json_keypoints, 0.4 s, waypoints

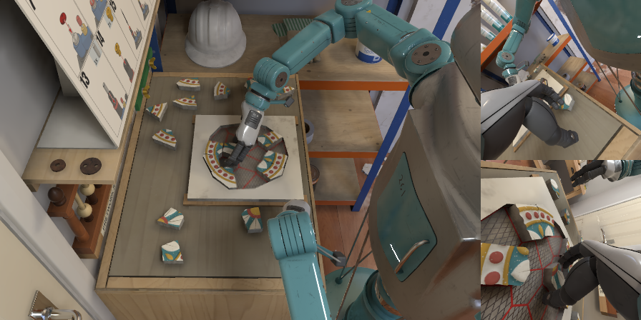R 468 -278 36, 45 -8 -89, 19 98 0, 65, tips 15 6 125, 21 86 125, 5 86 126. L 347 2 85, 0 0 -100, 21 98 0, 60, tips 15 -9 124, 21 -84 126, 4 -84 125. Base. Camera 479 389 842, -3 -62 -79, -100 3 1
{"right": {"points": [414.7, -268.0, 142.9, 460.2, -319.8, 35.9, 476.3, -236.4, 36.1], "thumb": [15.2, 6.3, 124.6], "index": [21.1, 86.3, 125.4], "middle": [4.5, 86.2, 125.6]}, "left": {"points": [346.5, 1.7, 205.2, 355.2, 40.8, 85.3, 338.2, -37.0, 85.2], "thumb": [14.9, -9.2, 124.2], "index": [21.3, -83.8, 125.5], "middle": [3.8, -83.8, 125.1]}, "base": [0.0, 0.0, 0.000]}

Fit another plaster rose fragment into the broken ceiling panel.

{"right": {"points": [419.7, -268.9, 166.6, 464.4, -321.4, 59.5, 480.9, -237.4, 59.4], "thumb": [15.4, 5.8, 124.6], "index": [21.1, 86.5, 125.4], "middle": [4.6, 86.5, 125.6]}, "left": {"points": [346.5, 1.7, 205.2, 355.2, 40.7, 85.3, 338.2, -37.0, 85.2], "thumb": [15.1, -9.6, 123.9], "index": [21.2, -84.3, 125.5], "middle": [3.8, -83.9, 125.0]}}
